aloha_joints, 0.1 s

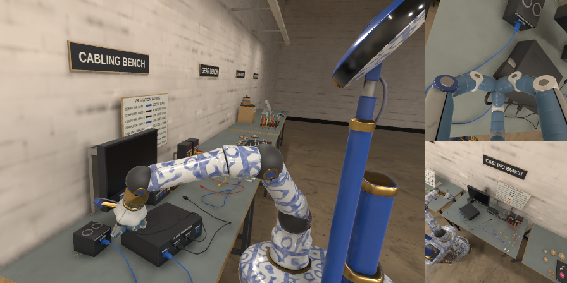R joints -70 38 -45 78 -5 60 130, 560 277 225, 45 -30 -84, -13 -95 28, 0, tips 0 -8 134, 5 3 131, -6 7 135. Torso joints 530. Base. Camera 91 878 702, 30 -92 -24, -94 -32 6
[-1.228, 0.666, -0.793, 1.360, -0.087, 1.054, 2.276, 0.00, 0.000, -0.008, 0.134, 0.005, 0.003, 0.131, -0.006, 0.007, 0.135, 0.530, 0.000, 0.000, 0.000]

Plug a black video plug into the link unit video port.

[-1.217, 0.581, -0.816, 1.538, -0.131, 0.901, 2.208, 0.18, 0.000, 0.016, 0.112, -0.020, -0.012, 0.102, 0.021, -0.012, 0.098, 0.530, 0.000, 0.000, 0.000]
